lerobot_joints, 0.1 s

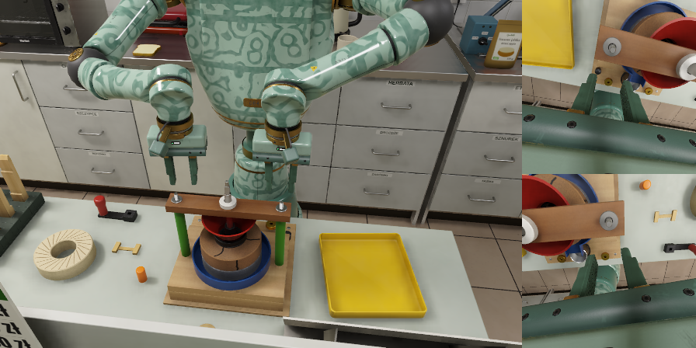R joints 64 25 -68 95 109 -126 99, 455 -113 250, 0 -1 -100, 14 -99 1, 34. L joints 98 23 -113 94 116 -81 93, 456 96 252, 1 -1 -100, 0 -100 1, 35. Torso joints 465. Base. Camera 1104 135 790, -78 -10 -62, -12 99 0
{"right_j1.pos": 64.2, "right_j2.pos": 25.4, "right_j3.pos": -67.7, "right_j4.pos": 95.4, "right_j5.pos": 109.4, "right_j6.pos": -126.3, "right_j7.pos": 98.8, "right_grip.pos": 31, "left_j1.pos": 97.7, "left_j2.pos": 23.2, "left_j3.pos": -112.9, "left_j4.pos": 94.4, "left_j5.pos": 116.3, "left_j6.pos": -80.9, "left_j7.pos": 92.9, "left_grip.pos": 32, "t1.pos": 465.3, "forward.pos": 0.0, "left.pos": 0.0, "turn_left.pos": 0.0}

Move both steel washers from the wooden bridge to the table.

{"right_j1.pos": 68.2, "right_j2.pos": 22.8, "right_j3.pos": -66.1, "right_j4.pos": 87.0, "right_j5.pos": 111.8, "right_j6.pos": -128.0, "right_j7.pos": 101.8, "right_grip.pos": 31, "left_j1.pos": 98.7, "left_j2.pos": 21.5, "left_j3.pos": -111.0, "left_j4.pos": 86.0, "left_j5.pos": 121.7, "left_j6.pos": -84.7, "left_j7.pos": 87.0, "left_grip.pos": 32, "t1.pos": 464.7, "forward.pos": 0.1, "left.pos": 0.0, "turn_left.pos": 0.0}
